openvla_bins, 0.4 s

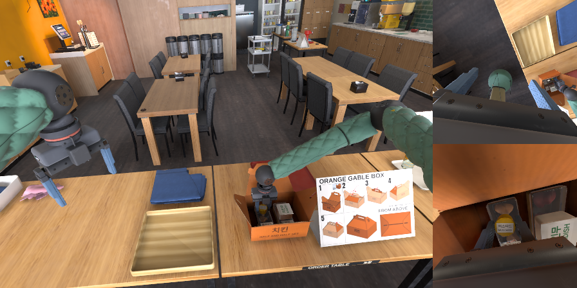R 223 308 1076, 6 83 55, 100 -8 2, 44. L -291 89 508, 6 84 54, 58 -47 67, 110. Base. Camera 930, -6 -83 -55

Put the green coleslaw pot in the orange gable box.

128 127 127 127 128 128 159 128 128 128 128 128 128 255 128 128 128
